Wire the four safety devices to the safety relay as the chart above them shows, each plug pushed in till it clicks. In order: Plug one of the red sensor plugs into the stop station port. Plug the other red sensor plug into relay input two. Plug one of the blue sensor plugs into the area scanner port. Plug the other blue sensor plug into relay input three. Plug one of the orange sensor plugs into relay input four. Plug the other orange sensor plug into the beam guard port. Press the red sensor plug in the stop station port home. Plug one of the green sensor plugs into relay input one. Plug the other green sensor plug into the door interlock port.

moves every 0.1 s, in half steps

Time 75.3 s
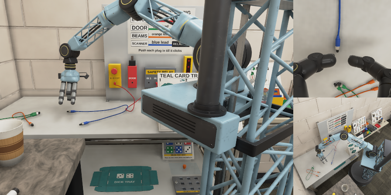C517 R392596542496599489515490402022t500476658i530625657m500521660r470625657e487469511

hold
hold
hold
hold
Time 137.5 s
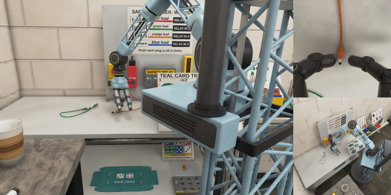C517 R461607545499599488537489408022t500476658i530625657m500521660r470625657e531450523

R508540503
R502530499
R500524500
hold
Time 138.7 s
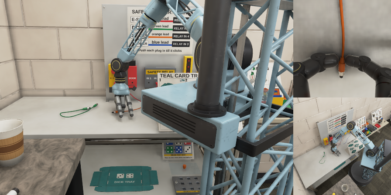C517 R462615546499599488537489408010t500481658i530625657m500515660r470625657e529455525

Rt500504500m500495500
Rt500504500m500495500
Rt500504500m500495500
Rt500502499i500500501m500496498
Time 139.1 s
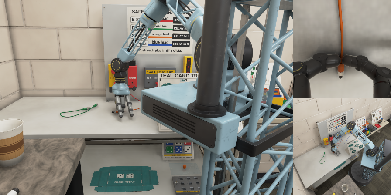C517 R462615546499599488537489408001t500485658i530625657m500510661r470625657e529455525

Rt500502498i500497503m500495497r500496503
R500498500t500504498i500495504m500493496r500495505
R500482500i500494505m500494497r500494505
R500462500t500504498i500495504m500494497r500495504
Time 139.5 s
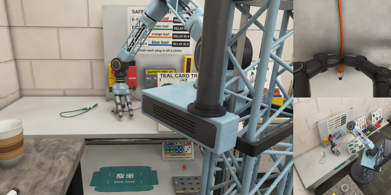C517 R462614546499599488537489408000t500486658i530620661m500509660r470620661e529454525

R500448500i500495504m500493496
R501444497t500505497m500492495r500496503
R499452498i500496503m500491495r500496503
R500464500i500496503r500496503
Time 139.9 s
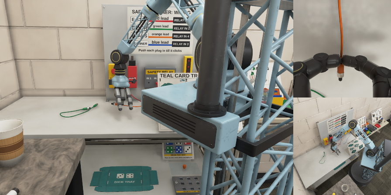C517 R462603546499599489537490408000t500486658i530616664m500508660r470615664e533446521

R500482500t500506497i500496503m500490494r500496502
R500494500
Rt500507496i500497502m500488493r500497502
hold
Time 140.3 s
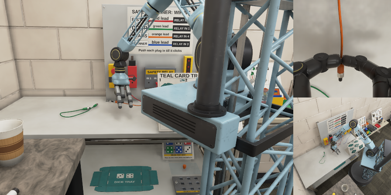C517 R462600546499599488537490408000t500486658i530612667m500508660r470611667e534445521

R503496501t500508496i500497502m500487492r500498502
R520480503497508499500i500497502m500486492r500497502
R541462506496518500500
R562444510496526500500t500509495i500497502m500485491r500497502
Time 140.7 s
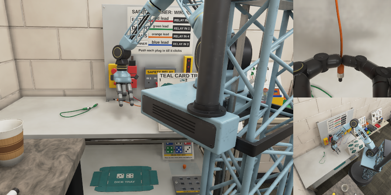C517 R466596546498599487531488406000t500486658i530609669m500508661r470608669e538442519

R573432512493530498500t500510494i500497502m500484490r500497502
R578430513493534498500i500497502m500483489r500497502
R582434513493536498500
R588442517492540501500t500511493i500497501m500482488r500497501
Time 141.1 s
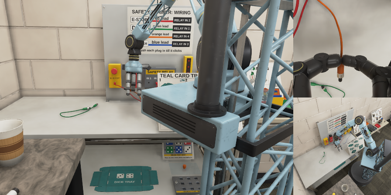C517 R483581549495599484506484401000t500486658i530606671m500508661r470606671e552430512

R593452520492544501500
R599468524492546501500t500512493i500497501m500480487r500497502
R602482525492548501500t500513492i500497501m500480486r500498502
R605496528492550501500
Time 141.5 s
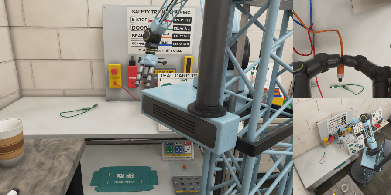C517 R504574554488598482472479406000t500487658i530602672m500508661r470603672e567424505

R604504530493550503500i500497502m500478485r500497502
R604508530495550504500
R603510529495550504500t500514491i500497502m500477484r500499500
R603508527495550504500
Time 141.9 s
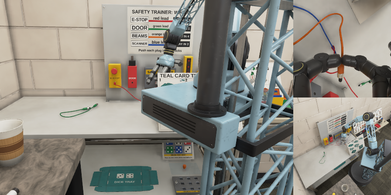C517 R526575561479596483440474425000t500487658i530599674m500508661r470600674e581423503

R603510529497550503500t500515490i500497501m500476482r500498500
R601510529497550503500i500497501r500496502
R599510528498550505500
R594512532498548507500
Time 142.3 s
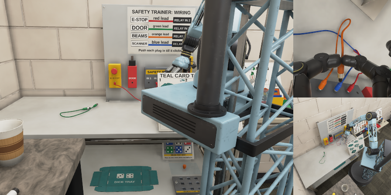C517 R548577567470595491417470453000t500487658i530596675m500508661r470597675e593424500

R587516535497544510500i500499501r500497501
R577522539496542512500
R565526539497538514500
R547526538499530515500e556538511
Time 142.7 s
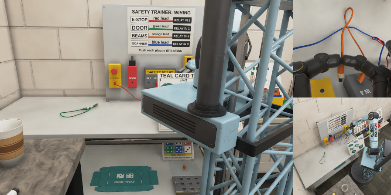C517 R564581574462592498410462480000t500487658i530595676m500508661r470594676e607431500

R530522533499522515500e547536510
R514514520501512508500
hold
hold
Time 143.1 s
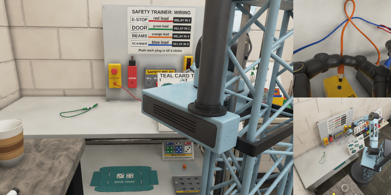C517 R569585580454589503411455492000t500487658i530595676m500508661r470594676e613436502

hold
hold
R501498514500502500500
R502498527
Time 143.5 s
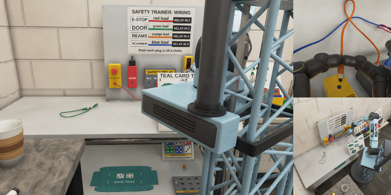C517 R569584581454589504411455492000t500487658i530595676m500508661r470594676e613436502

R501500525498500501500
R499500515
R499498509
R498498507
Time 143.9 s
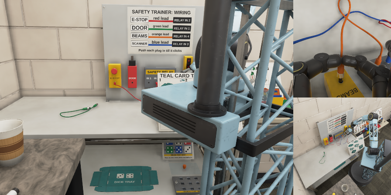C517 R570584585454589503411454493000t500487658i530595676m500508661r470594676e612438504

R498500507
R500500506
R502494506503500501500
R503490503504502500500
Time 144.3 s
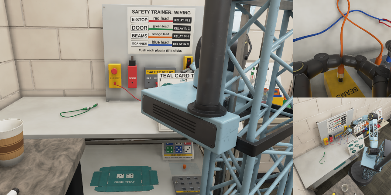C517 R569584586454589503411454492000t500487658i530595676m500508661r470594676e612438504

R505486502506502500500
R505484502508500499500
R506482504509500501500
R506484504507502502500
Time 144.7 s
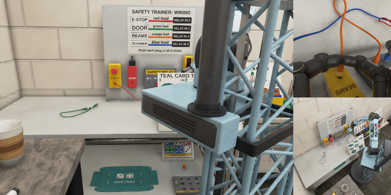C517 R570582586454588507411454491000t500487659i530595676m500508661r470594676e614436502

R505488509
R502492512
R502492516
R502494516
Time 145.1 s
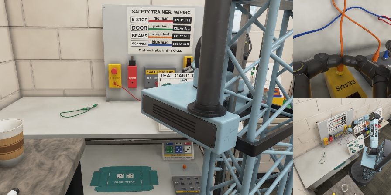C517 R571581587453588508412454491000t500486659i530595676m500508661r470594676e614436501

R501494519504500499500
R502494521
R502494516
hold
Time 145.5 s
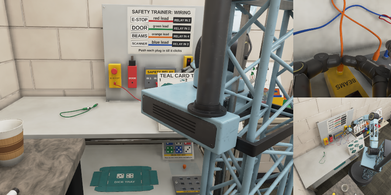C517 R570581588454588508411455490000t500486659i530595676m500508661r470594676e614437502

hold
hold
R503494507
R502496499
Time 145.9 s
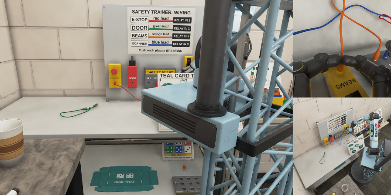C517 R570581588454588508411455490000t500486659i530595676m500508661r470594676e614437502

hold
hold
Rt500516489m500475482r500501500
Rt500511492i500508496m500483487r500508496
Rt500501496i500518490m500498495r500517491
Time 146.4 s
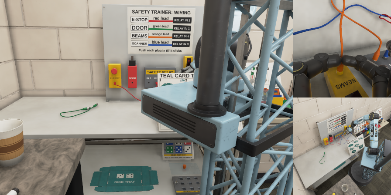C517 R570581588454588508411455490000t500486659i530598675m500508661r470598675e614436502

Rt500493499i500522486m500509499r500522487
Rt500492499i500520486m500511499r500520487
Rt500492501i500515489m500512501r500515488
Rt500496500m500506500r500509492
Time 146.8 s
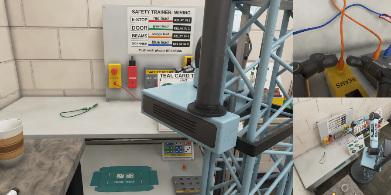C517 R571581588454588509411455490017t500479658i530622659m500519660r470621660e614436501

Rt500499500m500502500
R499496496i500501499m500499500r500503498
R501480485
R498462473501500497500
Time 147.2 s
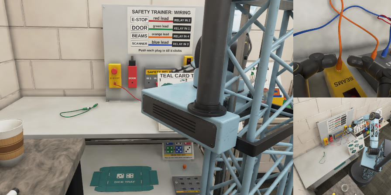C517 R571578586454588509411455490017t500479658i530624657m500519660r470625656e614434500

R480450459501500485500e463440459
R456450453500500472500e432426458
R442460456500498466500e410430466
R441470463501498465500e399440477
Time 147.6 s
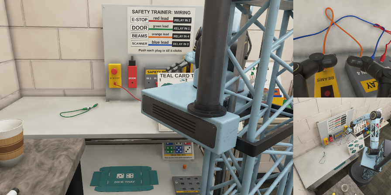C517 R562569577472596510404473489017t500479658i530625657m500519660r470625657e601421491

R441476469501500465500e394450481
R433478472500500468500e396460487
R425482473500500468500e400472492
R419486478501498470500e411482498
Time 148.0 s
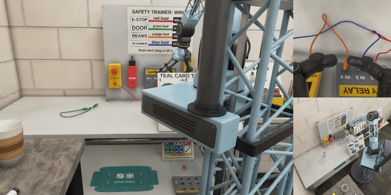C517 R548565571495599511401497489017t500479658i530625657m500519660r470625657e580412488

R406492485501498474500e429496510
R396498491500500478500e439510526
R392504497500500483500e435516532
R390508500501500485500e426518531
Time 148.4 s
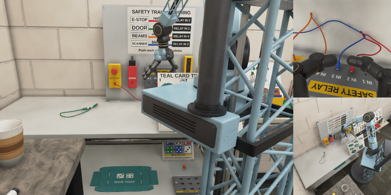C517 R526565569510599511401511489017t500479658i530625657m500519660r470625657e566413492

R390508500501500487500
R393506501500500489500
R395506500500500489500
R392508499499500487500
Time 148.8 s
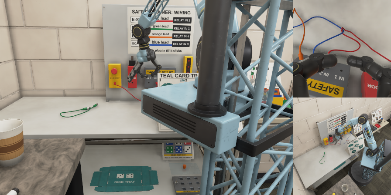C517 R502566569519598511403520489017t500479658i530625657m500519660r470625657e549418498

R392508499501500487500
R393508501502500489500
R393508501502500489500
R393508501502500489500
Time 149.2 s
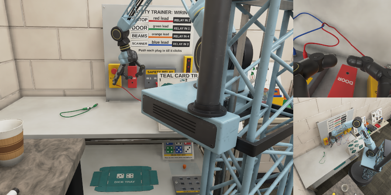C517 R479568569528595511405530489017t500479658i530625657m500519660r470625657e531426503

R393510501501500487500
R396512504501500485500e414562521
R402516512502500478500e404580522
R411522524504498473500
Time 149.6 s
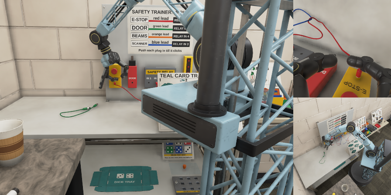C517 R457571571542590512410543490017t500479658i530625657m500519660r470625657e511440508

R431532533504498471500
R455540539504500471500e400606507
R480540538505500479500e430582502
R493532526
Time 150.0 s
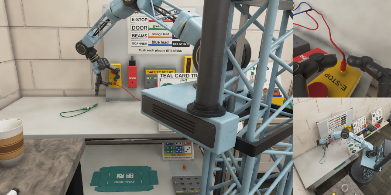C517 R449578578556582513419558491017t500479658i530625657m500519660r470625657e491462510

R504524520
R507524519t500501500m500499500
R502518512500498500500t500505500m500495500
hold
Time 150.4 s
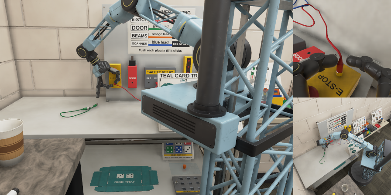C517 R449583581557581514419559490013t500481658i530625657m500517660r470625657e490467512

Rm500495500
Rt500504500m500495500
Rm500495500
Rt500504500m500495500
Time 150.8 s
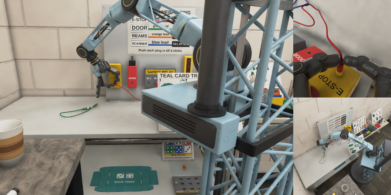C517 R450583581557581514419558490003t500485658i530625657m500511660r470625657e490467512

Rt500498500m500495500
Rt500502498i500499501m500496497r500499501
R500496504t500503498i500496504m500495497r500497502
R497490510i500494505r500496503
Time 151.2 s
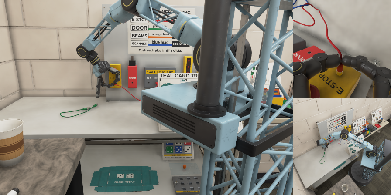C517 R449583582557581514419558490001t500485658i530623659m500509660r470622659e490467512

R498490511i500496504r500497503
R499496513t500504498i500497502m500494497r500494504
Rt500505498i500497503r500494505
R501498513t500505497m500493496
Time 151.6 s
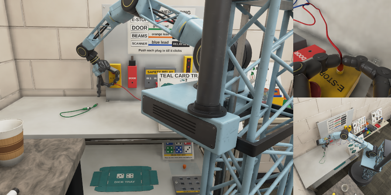C517 R449582582557581514419558491001t500485658i530618662m500509660r470617663e490467512

Rt500506497i500495503m500492496r500496503
Ri500498501m500491495r500496503
R500498504t500507496i500498501m500490494
R499500498i500496502m500489494r500497502
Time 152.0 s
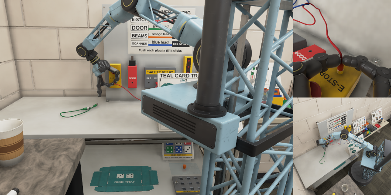C517 R449582582557581514419558491001t500485658i530615665m500510660r470613666e490467512

R499502496
Rt500508496i500495503m500488493r500497502
hold
Rt500509495i500497502m500486492r500497502
hold
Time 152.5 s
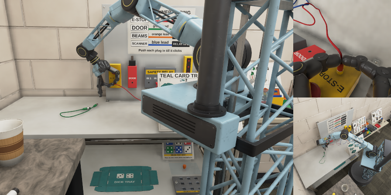C517 R449582582557581514419558491000t500485658i530608669m500509660r470609669e490467512

Rt500510494i500497502m500485491r500496502
Rt500509494i500499501m500486491r500499501
Rt500504496i500506496m500494495r500506496
Rt500497499i500515490m500505499r500515490
Rt500494500i500517488m500509500r500515489
Rt500494500i500511491m500510500r500512490
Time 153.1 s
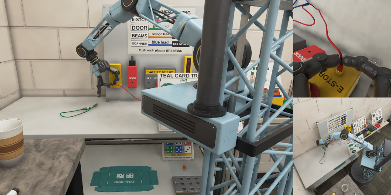C517 R449582582557581514419558490005t500484658i530620661m500512659r470619662e490467512

Ri500504496m500507501r500506495
Rt500498500i500502498m500502500
Ri500503497r500503497
R500490496i500503497r500502498
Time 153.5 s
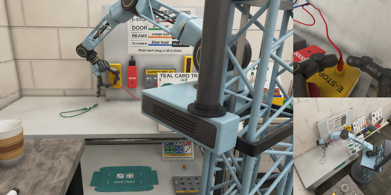C517 R449582582557581514419558490015t500480658i530621660m500518660r470624658e490467512

R498474484i500505496
R492462469500504504500i500503497
R484456455499510515500r500503497
R477464451498516527500i500505496
